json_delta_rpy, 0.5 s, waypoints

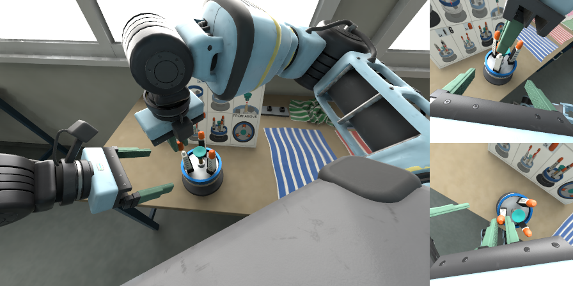R 431 -48 1014, 18 1 -98, 26 -97 3, 17. L 402 23 989, 20 -76 -62, -97 -25 -1, 108. Base. Head -25 50. Camera 192 -32 1283, 58 -27 -77, -42 -91 0

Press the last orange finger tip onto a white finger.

{"right": {"position": {"x": -1.4, "y": -2.8, "z": -11.5}, "grip": 0.10}, "left": {"position": {"x": -0.2, "y": 0.1, "z": -0.1}, "rotation": {"roll": 0.2, "pitch": 0.4, "yaw": -0.5}}, "base": {"forward": 0.0, "left": 0.2, "turn_left": 0.0}, "head": {"pan": 0.9, "tilt": 0.8}}
